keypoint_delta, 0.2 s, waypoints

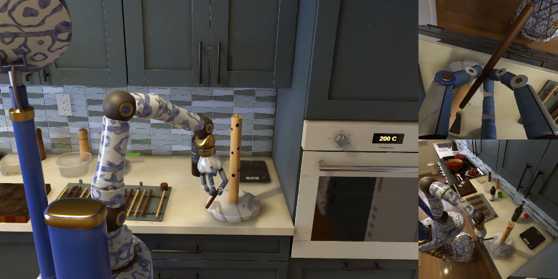R 29 735 1272, 18 98 -6, -93 18 32, 7, tips 0 -19 147, 5 5 146, -7 5 146. Base. Camera 906, 1 38 92, 100 -1 0

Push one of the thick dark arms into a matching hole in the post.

R525502506498499500511497496t500506497i494495495m505497497 B500500500
